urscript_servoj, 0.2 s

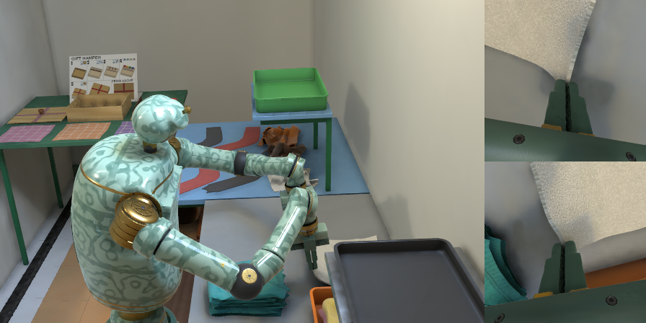R joints 71 15 -54 91 105 -140 18, 557 -78 78, 14 2 -99, 99 4 14, 3. L joints 73 32 -59 100 108 -130 16, 545 169 74, 14 1 -99, -99 -5 -14, 2. Torso joints 246. Base. Camera 424 -1491 1027, -4 92 -40, 100 2 -5
servoj([1.2401, 0.2584, -0.9368, 1.5798, 1.8252, -2.4436, 0.3114]) # right
rq_move(249) # right
servoj([1.2739, 0.5626, -1.0224, 1.7447, 1.8834, -2.2755, 0.2748]) # left
rq_move(249) # left
set_torso([0.246])
set_base([0.000, 0.000, 0.0000])

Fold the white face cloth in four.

servoj([1.2986, 0.2959, -0.9918, 1.6492, 1.9306, -2.4577, 0.4072]) # right
rq_move(255) # right
servoj([1.3118, 0.5971, -1.0483, 1.8067, 1.9567, -2.3001, 0.3334]) # left
rq_move(255) # left
set_base([0.000, 0.000, 0.0002])
